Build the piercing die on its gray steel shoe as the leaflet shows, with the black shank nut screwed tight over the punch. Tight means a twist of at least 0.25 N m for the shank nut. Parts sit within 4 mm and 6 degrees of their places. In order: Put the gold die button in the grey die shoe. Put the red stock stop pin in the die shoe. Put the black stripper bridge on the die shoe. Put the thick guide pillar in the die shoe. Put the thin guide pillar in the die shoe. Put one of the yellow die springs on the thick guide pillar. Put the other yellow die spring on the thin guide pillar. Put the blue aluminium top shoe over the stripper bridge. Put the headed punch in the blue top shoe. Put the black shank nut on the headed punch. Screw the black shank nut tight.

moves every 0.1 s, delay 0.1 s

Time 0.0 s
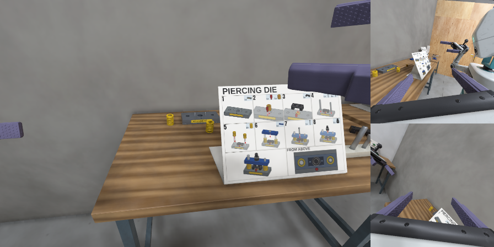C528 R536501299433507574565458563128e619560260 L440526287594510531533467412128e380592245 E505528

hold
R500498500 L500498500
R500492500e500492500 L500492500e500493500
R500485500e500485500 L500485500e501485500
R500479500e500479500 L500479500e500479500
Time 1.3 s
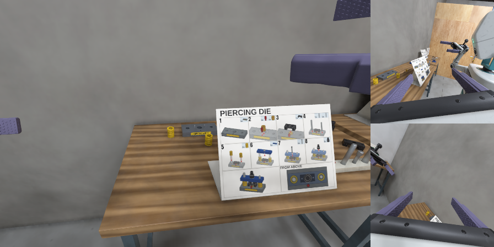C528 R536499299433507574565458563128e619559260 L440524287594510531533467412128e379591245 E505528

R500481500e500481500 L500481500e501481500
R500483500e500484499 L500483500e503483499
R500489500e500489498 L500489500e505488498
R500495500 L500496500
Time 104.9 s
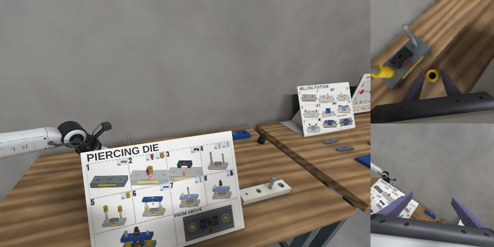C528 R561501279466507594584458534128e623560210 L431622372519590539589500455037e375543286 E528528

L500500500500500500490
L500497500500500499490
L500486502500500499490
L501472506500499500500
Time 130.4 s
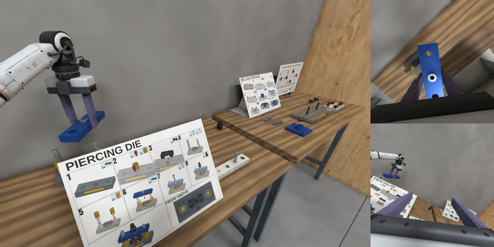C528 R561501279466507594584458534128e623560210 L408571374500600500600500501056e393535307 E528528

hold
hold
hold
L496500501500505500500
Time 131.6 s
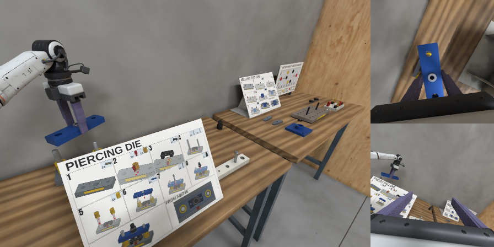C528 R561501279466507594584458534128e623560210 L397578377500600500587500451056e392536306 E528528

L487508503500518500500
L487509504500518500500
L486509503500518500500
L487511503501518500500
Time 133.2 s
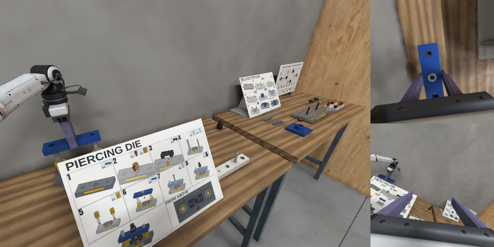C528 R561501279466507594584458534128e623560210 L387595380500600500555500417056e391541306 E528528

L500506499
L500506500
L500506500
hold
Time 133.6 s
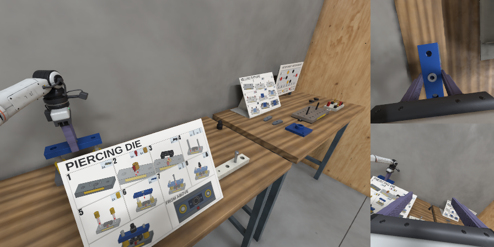C528 R561501279466507594584458534128e623560210 L387599380500600500555500417056e390542305 E528528

hold
L501497499
hold
hold
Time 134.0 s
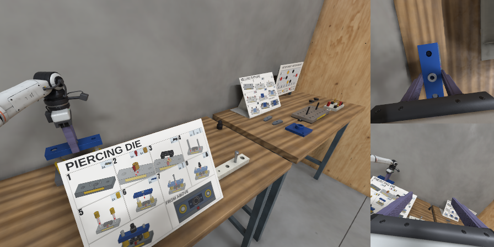C528 R561501279466507594584458534128e623560210 L387599380500600500555500417056e390542305 E528528

L500508500
L500517500
L500518499
L501513499
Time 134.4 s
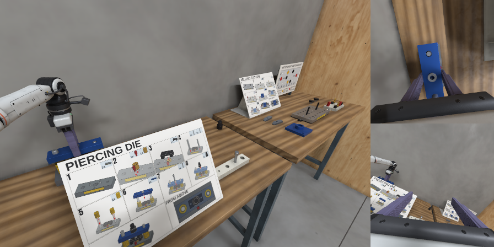C528 R561501279466507594584458534128e623560210 L387607380500600500555500417056e390543305 E528528

L500509500
L500506500
hold
hold
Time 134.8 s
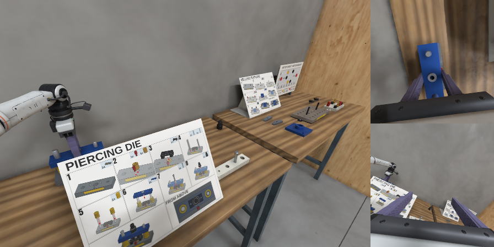C528 R561501279466507594584458534128e623560210 L387609380500600500555500417056e389544305 E528528

hold
L500501500500500500516
hold
hold
L500501500
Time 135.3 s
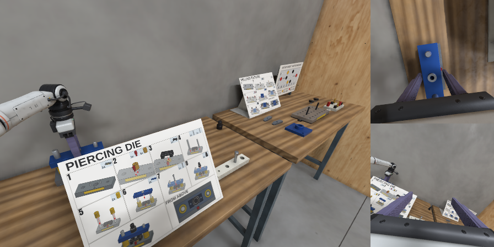C528 R561501279466507594584458534128e623560210 L387609380500600500555500417072e390544305 E528528

L500495499
L500486499
L500480500
L500480500
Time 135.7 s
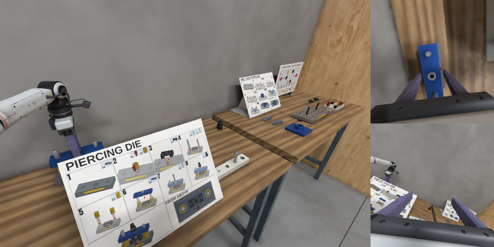C528 R561501279466507594584458534128e623560210 L387603380500600501555501417072e389543305 E528528

L504480502500499499500
L512477505
L524474509501498498500
L536473513502497497500
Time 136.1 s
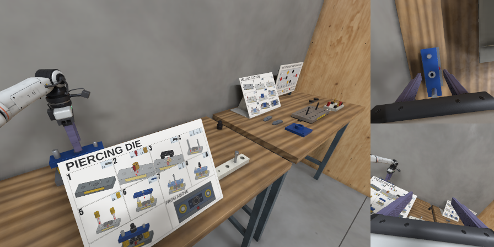C528 R561501279466507594584458534128e623560210 L394593383503600502557500418072e392541308 E528528

L542474514502496497500
L546476515502496497500
L548479515503496497500e518489512
L548480514503496496500
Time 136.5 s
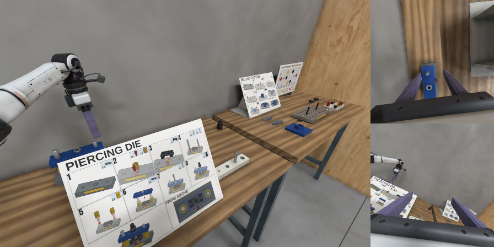C528 R561501279466507594584458534128e623560210 L412584389506600505562500421072e400537313 E528528

L549481513503496496500
L549483512503496496500
L550484511503496496500
L551485510503496496500
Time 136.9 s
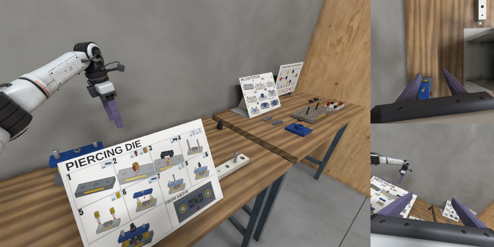C528 R561501279466507594584458534128e623560210 L433576394511599510567500425072e409533318 E528528

L552485509504496496500
L552486508504496496500
L551488507504496496500
L552489506504496496500
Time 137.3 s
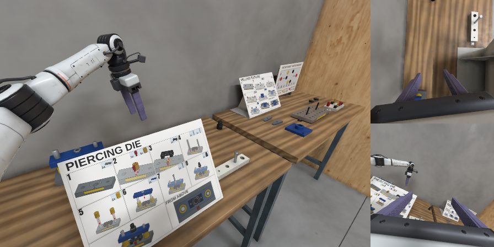C528 R561501279466507594584458534128e623560210 L456570398516597517571500430072e419531322 E528528

L552490504503496496500
L553490503504496497500
L553492502504496497500
L553493501504496496500
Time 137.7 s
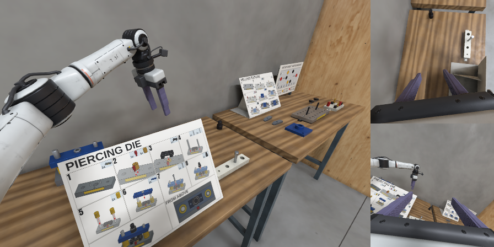C528 R561501279466507594584458533128e623560210 L480566399519595523575500434072e430529324 E528528

L552495500504495496500
L553497499504495497500
L553499497504496497500
L553501496505496497500
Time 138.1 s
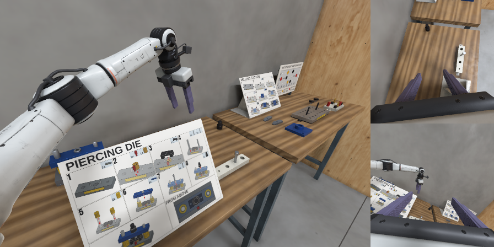C528 R561501279466507594584458533128e623560210 L505564398522593531580500441072e442528325 E528528

L552504494505496496500
L552506493504496496500
L551510492504496497500
L550513492504496498500
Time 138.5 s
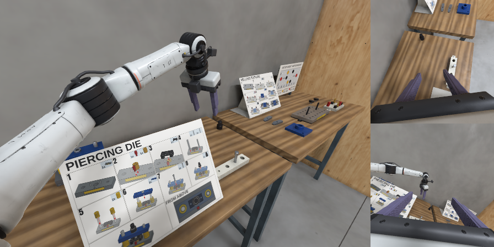C528 R561501279466507594584458533128e623560210 L528568395524589538584500446072e455529324 E528528

L548518491504496497500
L545523490504496497500
L540530490504497498500
L535535491503497498500
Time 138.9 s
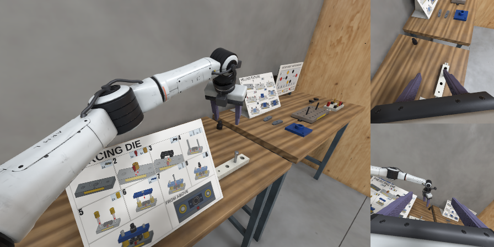C528 R561501279466507594584458533128e623560210 L545577391524587543587500450072e467534322 E528528

L528541493503498498500
L521546494502499498500
L514544496501499499500
L507535498
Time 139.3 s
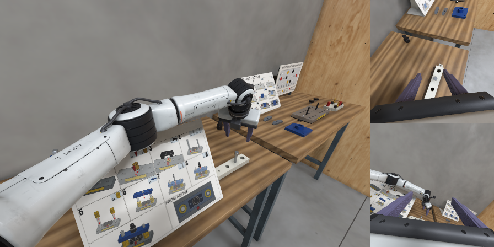C528 R561501279466507594584458534128e623560210 L555596388525585546588500453072e473543320 E528528

L503523499
hold
L500502500
L500499500
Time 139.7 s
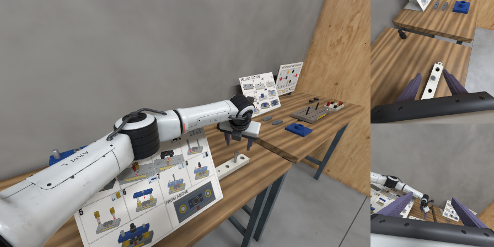C528 R561501279466507594584458534128e623560210 L556602388525585546588500453072e473546320 E528528

hold
L500505500
L500515500
L500521500
L500520500
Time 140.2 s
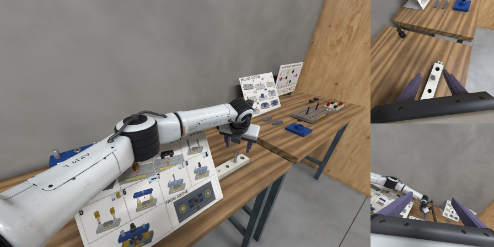C528 R561501279466507594584458534128e623560210 L556607388525585546588500453072e474549320 E528528

L499513500
L499506500
hold
L500500500
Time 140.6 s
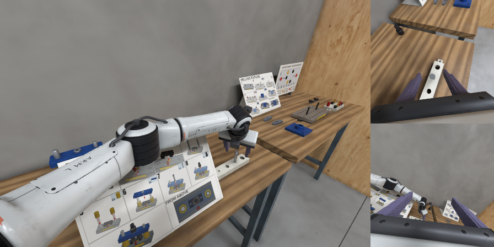C528 R561501279466507594584458534128e623560210 L556611388525585546588500453072e473551320 E528528

hold
L500500500501500500460
L500500500501500500460
L500500500500500500460
hold
L500500499500500500460
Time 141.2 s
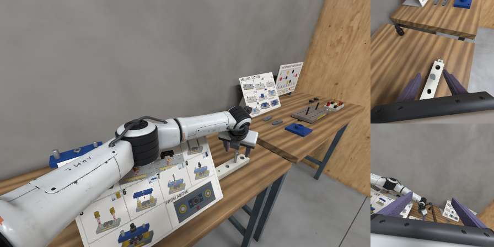C528 R561501279466507594584458534128e623560210 L556611388525585547588500453057e473551320 E528528

L500500500500500500460
L500500500500500500468
hold
hold
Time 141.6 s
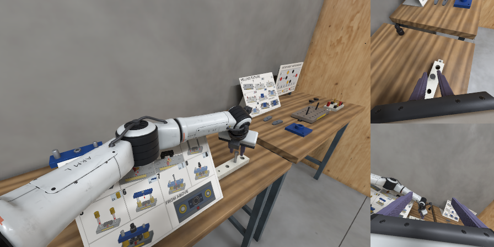C528 R561501279466507594584458534128e623560210 L556611388525585547588500453020e473551320 E528528

hold
L500494500
L500483500
L500474500
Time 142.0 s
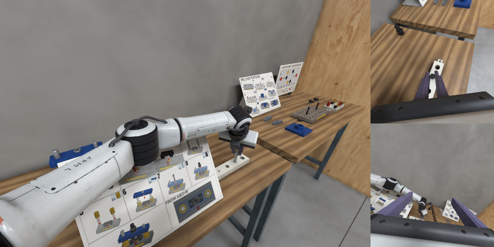C528 R561501279466507594584458534128e623560210 L556609388525585547588500453017e473549320 E528528

L500474500
L499473501
L497470502500499500500
L490464505500497500500
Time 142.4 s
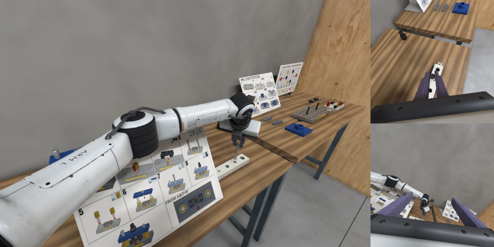C528 R561501279466507594584458534128e623560210 L555596388525585547588500453017e472543321 E528528

L481458510500495500500
L473458514500494500500
L466462517500492500500
L462467518500490500500
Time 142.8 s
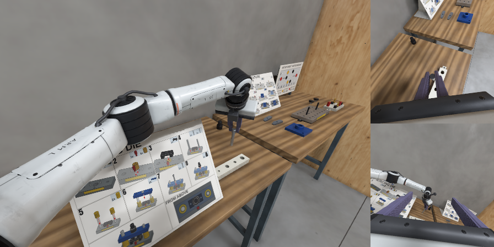C528 R561501279466507594584458534128e623560210 L544578394520585549592500462017e467534322 E528528

L458470519500490500500
L455474519500489500500
L453477518500488500500
L452480516500488500500
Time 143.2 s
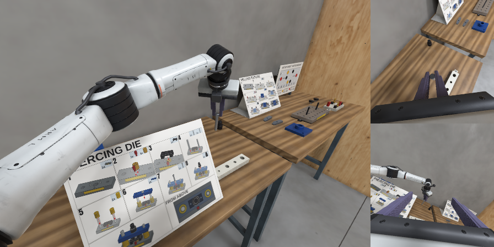C528 R561501279466507594584458534128e623560210 L527568401513585552597499475017e459529323 E528528

L450482515500488501500
L448484514500487501500
L448485512500486500500
L447488509500487500500
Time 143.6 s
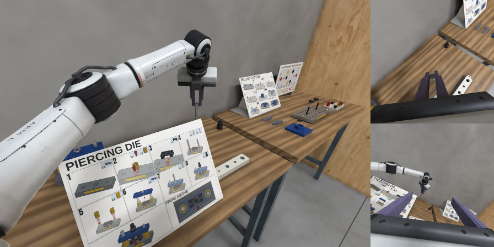C528 R561501279466507594584458534128e623560210 L502559408502585553600500497017e448526324 E528528

L446489507500487500500
L446491506500486500500
L446492503499486500500
L445493500499486501500
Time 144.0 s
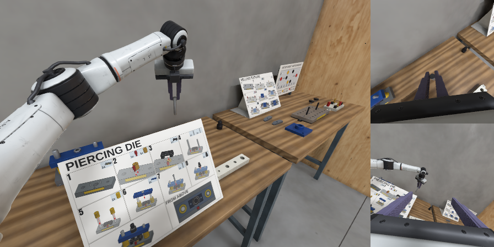C528 R561501279466507594584458534128e623560210 L482556411493585553599499515017e437524324 E528528

L445495498500486501500
L445497496500486500500
L445498494500486500500
L445500491500486500500
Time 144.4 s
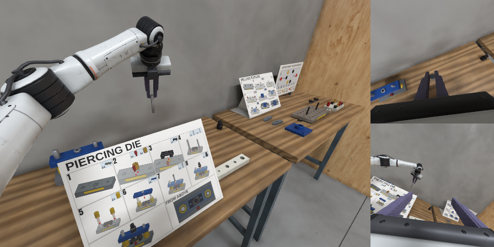C528 R561501279466507594584458534128e623560210 L454553409480585549593500538017e424525322 E528528

L446501489500487500500
L446503487499487500500e470502489
L447504485499486500500
L448506482500486501500
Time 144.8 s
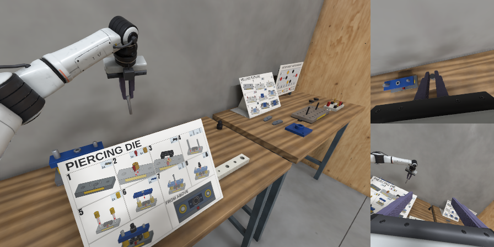C528 R561501279466507594584458534128e623560210 L430554404471585544583499556017e410526317 E528528

L449508480500487501500
L451510479500487500500
L452512478499487500500
L453516477499488500500
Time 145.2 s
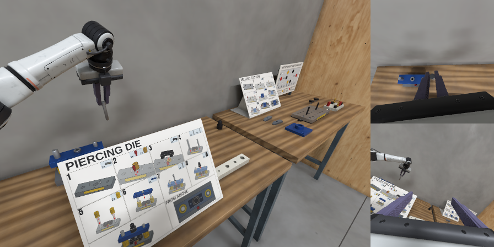C528 R561501279466507594584458534128e623560210 L411558396463585539572499569017e397531310 E528528

L455520476500489500500
L458525476500489500500
L463531477499490500500
L473533482499493500500
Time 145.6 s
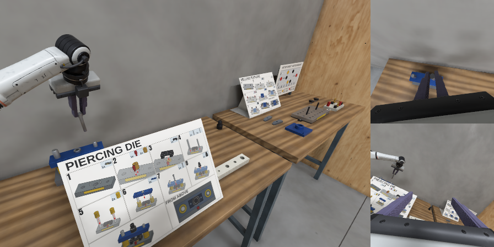C528 R561501279466507594584458534128e623560210 L392568385457585532559499581017e386538301 E528528

L485530490500496500500
L493521495500498500500
L498510498
hold
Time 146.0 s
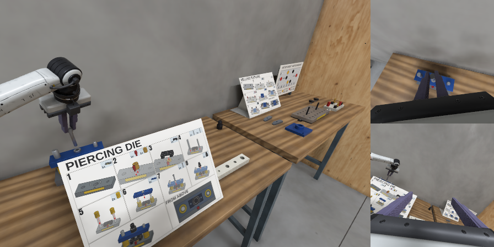C528 R561501279466507594584458534128e623560210 L386579381456585529555500584017e382540297 E528528

hold
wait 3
L500499501
hold
hold
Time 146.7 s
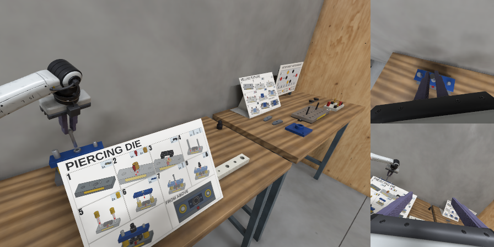C528 R561501279466507594584458534128e623560210 L386579381456585529555500584017e382540297 E528528

hold
L500504500
L499509499
L499510499
L500508500
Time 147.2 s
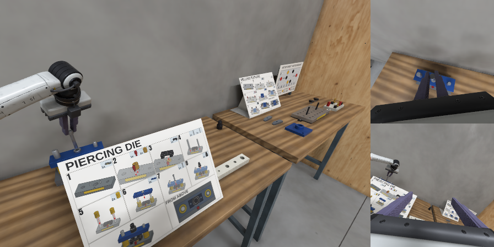C528 R561501279466507594584458534128e623560210 L385582381456585529555500584017e382541296 E528528

L500507500
L500506500
hold
L500501500
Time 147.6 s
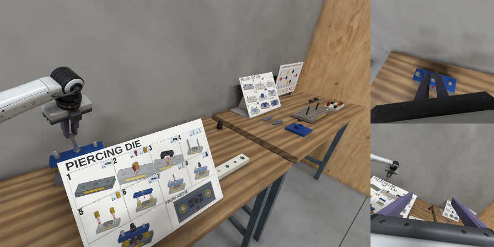C528 R561501279466507594584458534128e623560210 L386585381456585529555500584017e381541296 E528528

hold
hold
L500509500
L500519500
L500525500
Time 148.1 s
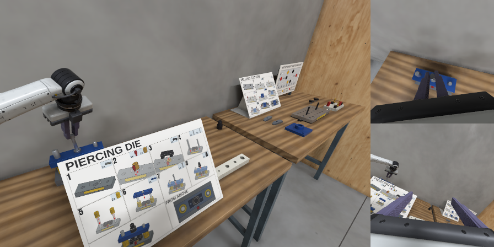C528 R561501279466507594584458534128e623560210 L386588381456585529555500584017e381542296 E528528

L500525500
L500520500
L500514500
L500510500
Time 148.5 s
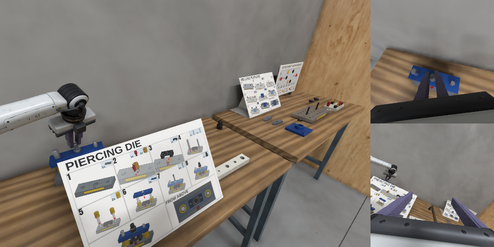C528 R561501279466507594584458534128e623560210 L385597381456585529555500584017e381543295 E528528

L500508500
hold
L501501500
hold
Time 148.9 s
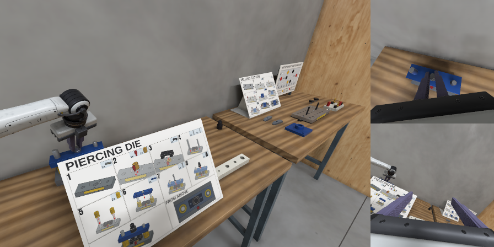C528 R561501279466507594584458534128e623560210 L385600381455585529555500584017e381543295 E528528

hold
L500501500500500500515
hold
hold
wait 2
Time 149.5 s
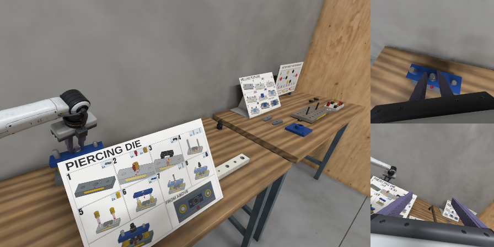C528 R561501279466507594584458534128e623560210 L385600381455585529555500584032e381543295 E528528

hold
L500497500
L500492500
L500488500
L500488500
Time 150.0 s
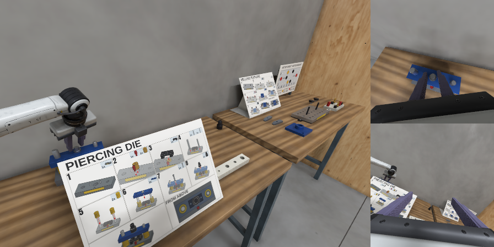C528 R561501279466507594584458534128e623560210 L385596381456585529555500584032e381543295 E528528

L500484501
L499475503
L498464506
L496454508e509489509
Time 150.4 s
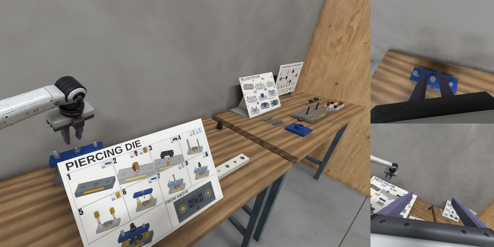C528 R561501279466507594584458534128e623560210 L385584383456585529555500584032e382542297 E528528

L495449510e512484513
L495448512e515484516
L495449513500500500500
L495450514
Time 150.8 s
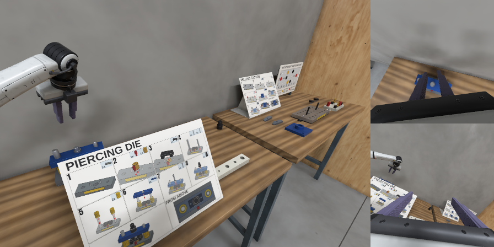C528 R561501279466507594584458534128e623560210 L383564388456585529555500584032e388535303 E528528

L494458513
L495471512
L496485508
L498495504
